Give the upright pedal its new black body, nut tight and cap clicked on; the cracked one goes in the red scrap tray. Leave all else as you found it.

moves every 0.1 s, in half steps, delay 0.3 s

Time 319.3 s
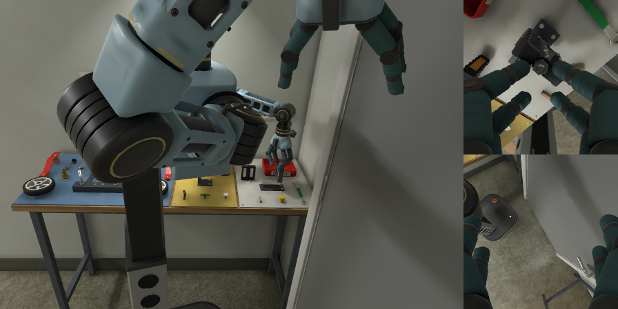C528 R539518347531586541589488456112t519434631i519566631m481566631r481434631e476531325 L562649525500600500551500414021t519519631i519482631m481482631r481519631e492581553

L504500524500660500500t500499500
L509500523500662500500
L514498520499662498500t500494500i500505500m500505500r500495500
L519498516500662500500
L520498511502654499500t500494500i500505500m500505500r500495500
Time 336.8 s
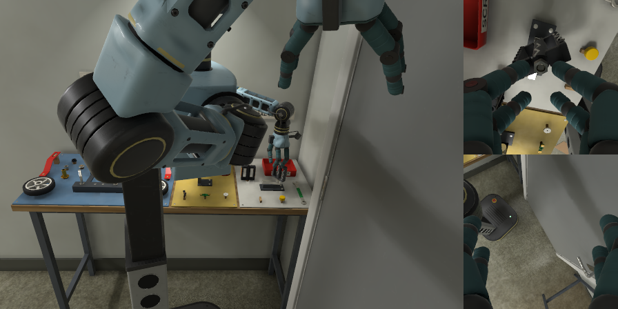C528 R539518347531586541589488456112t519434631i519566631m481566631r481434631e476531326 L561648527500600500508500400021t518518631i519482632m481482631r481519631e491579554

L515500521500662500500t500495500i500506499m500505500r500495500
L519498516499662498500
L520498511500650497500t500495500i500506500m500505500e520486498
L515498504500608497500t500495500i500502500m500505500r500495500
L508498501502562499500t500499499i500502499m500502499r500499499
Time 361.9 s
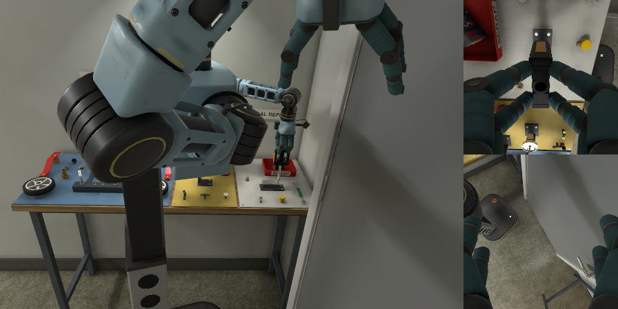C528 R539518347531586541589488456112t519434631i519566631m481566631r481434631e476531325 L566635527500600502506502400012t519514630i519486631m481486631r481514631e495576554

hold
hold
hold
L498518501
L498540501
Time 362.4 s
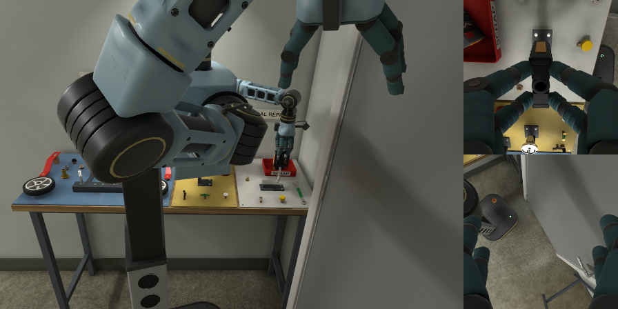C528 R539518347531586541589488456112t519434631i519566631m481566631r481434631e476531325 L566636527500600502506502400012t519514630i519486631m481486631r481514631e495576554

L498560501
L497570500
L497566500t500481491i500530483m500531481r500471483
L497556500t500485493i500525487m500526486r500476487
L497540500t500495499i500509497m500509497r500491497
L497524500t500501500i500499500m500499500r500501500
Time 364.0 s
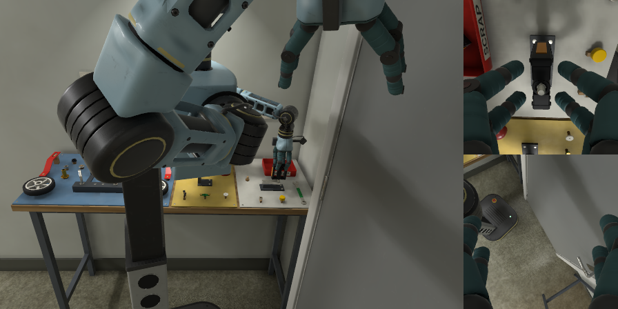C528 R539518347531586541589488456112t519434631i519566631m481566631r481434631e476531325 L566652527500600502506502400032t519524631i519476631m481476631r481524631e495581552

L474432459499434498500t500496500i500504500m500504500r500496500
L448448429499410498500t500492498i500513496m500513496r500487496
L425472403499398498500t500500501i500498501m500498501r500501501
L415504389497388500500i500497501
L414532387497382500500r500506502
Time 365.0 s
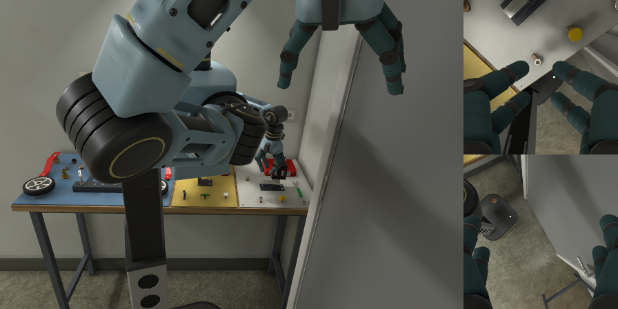C528 R539518347531586541589488456112t519434631i519566631m481566631r481434631e476531325 L548649503501600501590500455022t519519631i519481631m481481631r481519631e490587551

L493588486498450501500
L495554493500474500500
hold
L498510501
hold
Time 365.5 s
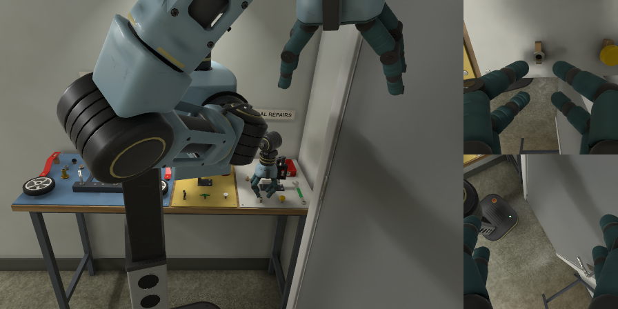C528 R539518347531586541589488456112t519434631i519566631m481566631r481434631e476531326 L546670497499600500600501504022t519519631i519481631m481480631r481519631e489597544

hold
hold
L496508501499512498500
L494518499499522498500
L493526500499524498500
L496528501t500496500i500504500m500505500r500496500
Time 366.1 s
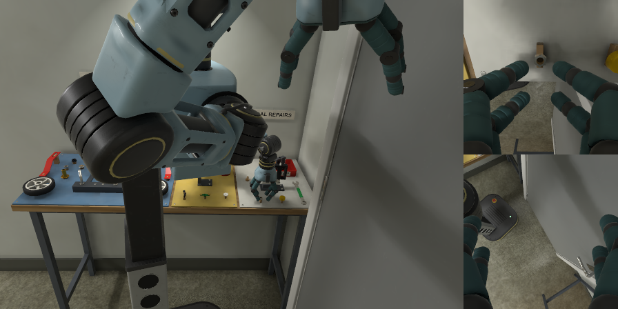C528 R539518347531586541589488456112t519434631i519566631m481566631r481434631e476531325 L546671497500600500600500506022t519519631i519481631m481480631r481519631e489597544

L496524501
L498516501500504500500t500496500i500505500m500505500r500496500
Lt500496500i500505500m500505500r500496500
Lt500496500i500504500m500505500r500496500
Lt500496500i500504500r500496500
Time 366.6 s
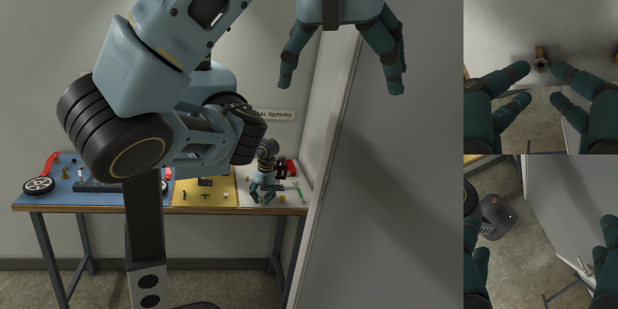C528 R539518347531586541589488456112t519434631i519566631m481566631r481434631e476531325 L545676497500600500600500494016t519516631i519484631m481484631r481516631e489598544

Lt500499499i500502499m500502499r500499499
Lt500497498i500507497m500506497r500495498
Lt500493497i500512495m500510495r500491496
Li500513495m500510496r500490496
Lt500492497m500507497
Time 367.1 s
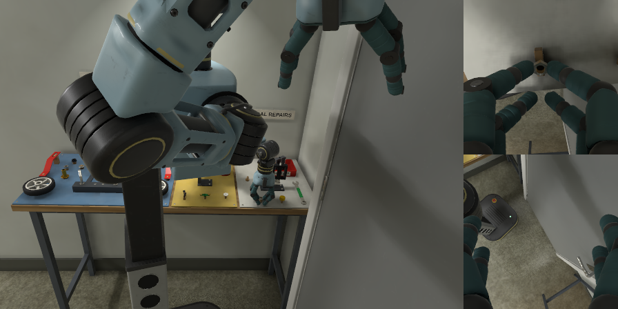C528 R539518347531586541589488456112t519434631i519566631m481566631r481434631e476531325 L545676497500600500600500494011t519513631i519486631m481490631r481512630e489598543

L498496501500498500500
L501478502500492500500
L506456505500478500500
L520426515500440500500e505480514
L533404526500402500500
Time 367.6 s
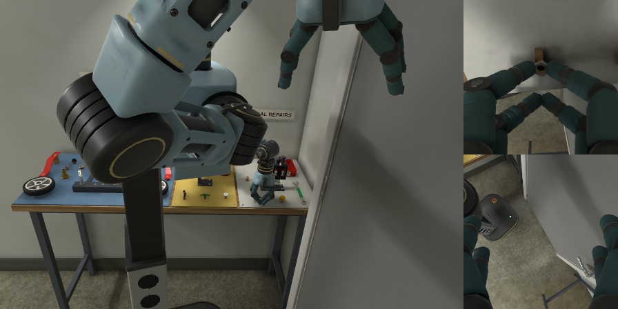C528 R539518347531586541589488456112t519434631i519566631m481566631r481434631e476531325 L545676497500600500600500494008t519512630i519488631m481495628r481507629e489598544

L542388536500372500500
L548384545498358501500
L552390557498352501500
L555404569498350501500
L563426583501348502500
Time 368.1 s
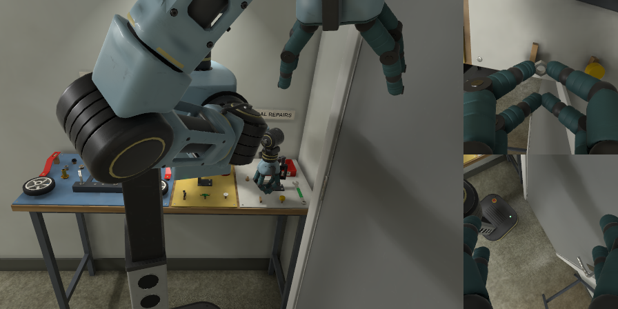C528 R539518347531586541589488456112t519434631i519566631m481566631r481434631e476531325 L550660501501600500589499545008t519512630i519488631m481495628r481507629e489595546

L567448597501348502500
L573470608501350502500
L572488613500356500500
L558508594500384500500
L539520570502416499500
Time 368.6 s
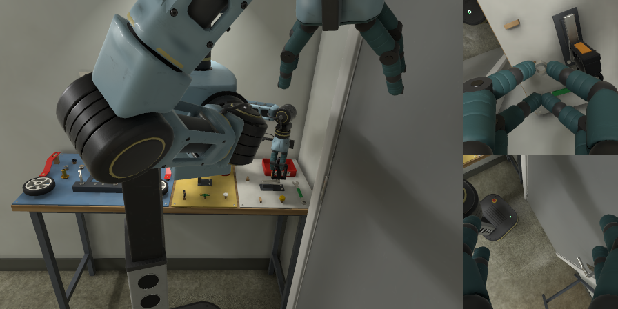C528 R539518347531586541589488456112t519434631i519566631m481566631r481434631e476531325 L562644516500600500509500600008t519512630i519488631m481495628r481507629e493593546

L520522540502452499500
hold
hold
hold
hold
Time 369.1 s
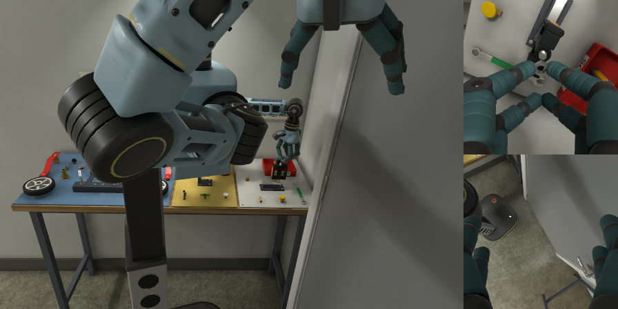C528 R539518347531586541589488456112t519434631i519566631m481566631r481434631e476531325 L572646531499600499446500584008t519512630i519488631m481495628r481507629e497594544

hold
L493500497
L489500495
L485500493
L485500493
L485502493
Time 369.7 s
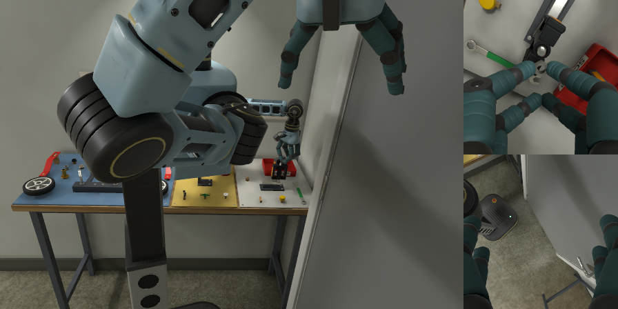C528 R539518347531586541589488456112t519434631i519566631m481566631r481434631e476531325 L572647531500600500445500583008t519512630i519488631m481495628r481507629e496594544

L488504494
L491508497
L494512499
hold
hold
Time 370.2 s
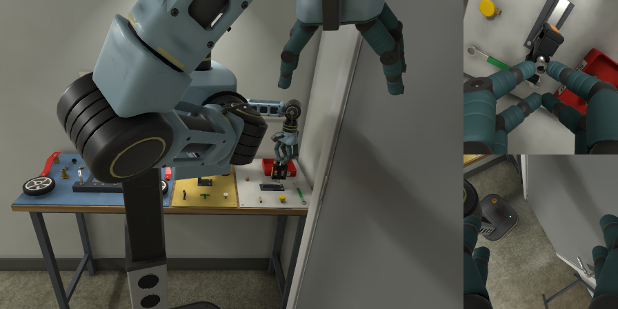C528 R539518347531586541589488456112t519434631i519566631m481566631r481434631e476531325 L570647530500600500445500583008t519512630i519488631m481495628r481507629e495594544

hold
hold
L503502493500548500500
L504500485502598499500
L502500479502638499500
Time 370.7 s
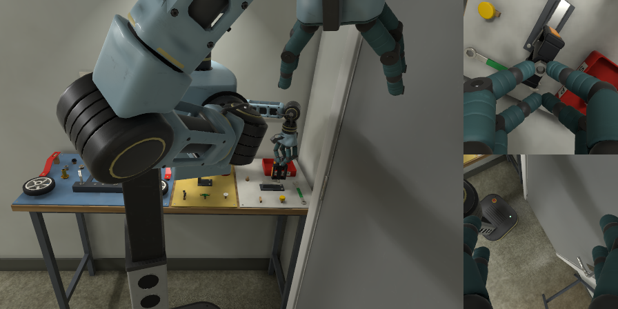C528 R539518347531586541589488456112t519434631i519566631m481566631r481434631e476531325 L569648530500600500445500583008t519512630i519488631m481495628r481507629e494595544

L498500477502654499500
L494502475500658500500
L490500478500660500500
L484500480500662500500
L480500482500662500500
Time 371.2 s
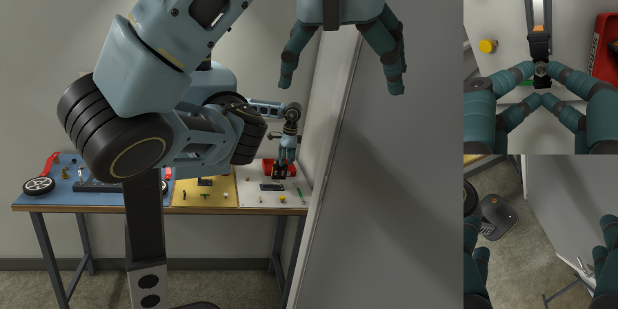C528 R539518347531586541589488456112t519434631i519566631m481566631r481434631e476531325 L570648526500600501522499597008t519512630i519488631m481495628r481507629e496592546

L476502487501662502500
L474502491501662502500
L473500497500662500500
L472500502498662501500
L474500508498662501500
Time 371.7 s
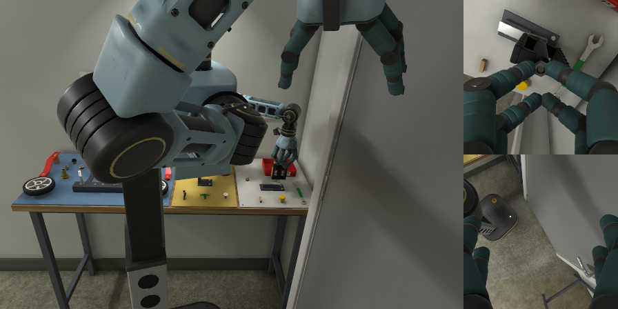C528 R539518347531586541589488456112t519434631i519566631m481566631r481434631e476531325 L567648523500600501597500525008t519512630i519488631m481495628r481507629e495588549

L476500514501660502500
L480500516500660500500
L483500521500660500500
L488500525500662500500t500493498i500513495
L494500526501662502500
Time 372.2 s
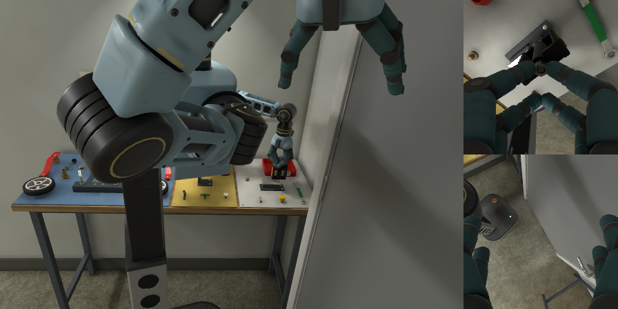C528 R539518347531586541589488456112t519434631i519566631m481566631r481434631e476531325 L562648524500600501567500426008t519512630i519488631m481495628r481507629e492583552

L498500526501662502500
L504500524501662502500
L510500522501662502500
L514500520500662500500
L517500515500662500500
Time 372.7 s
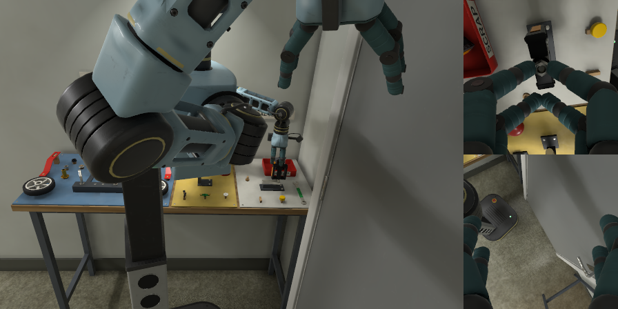C528 R539518347531586541589488456112t519434631i519566631m481566631r481434631e476531325 L561648529500600501465501406008t519512631i519488631m481495628r481507629e491579554

L520500511500654500500t500494498i500510496m500504498r500495498
L513500505501614502500t500498499i500503498m500501499r500498499
L507500503501560502500t500501500i500499500m500499500r500501500
L494500499500480500500t500503500i500497500m500497500r500503500
L485500496500414500500t500505500i500496500m500495500r500505500
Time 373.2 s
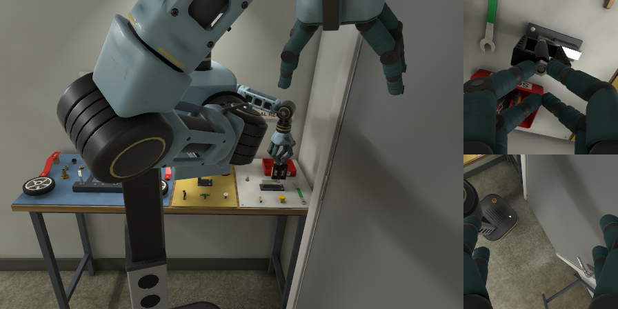C528 R539518347531586541589488456112t519434631i519566631m481566631r481434631e476531325 L565648532500600500402500482009t519512631i519488631m481495628r481507629e493577554

L477500492500370500500m500496500
L476500487500348500500t500503500i500497500
L480500482500342500500i500497500
L485500479500340500500m500497501r500502501
L491500477502338499500m500497501
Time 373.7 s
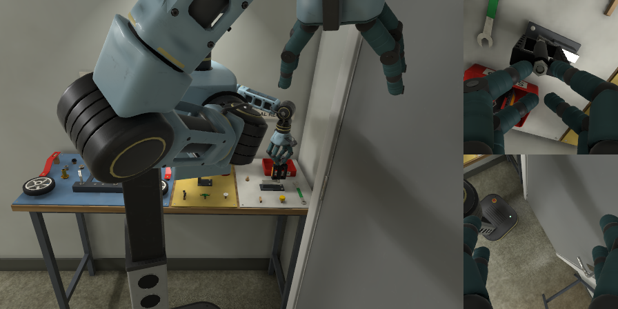C528 R539518347531586541589488456112t519434631i519566631m481566631r481434631e476531325 L563648531500600500420500440018t519517631i519483631m481490628r481512629e492578554

L494500475502338499500m500496501r500503501
L500498476500338497500m500495501r500504501
L504498475499338498500m500495501r500504501
L510498479499338498500m500496501r500503501
L515500480499338498500
